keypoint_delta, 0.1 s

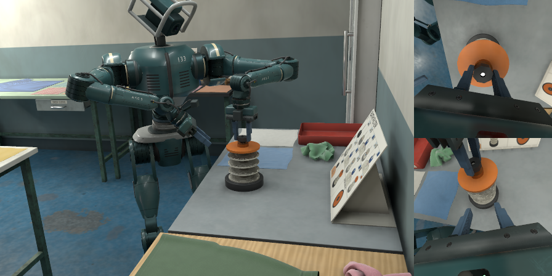R -33 521 1570, 71 71 4, 6 0 -100, 50. L 102 521 1583, 0 100 0, 89 0 -46, 40. Base. Camera 712, -2 31 95, 100 6 0

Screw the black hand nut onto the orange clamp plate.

R500500500 L501501499511501496485499508 B500500500
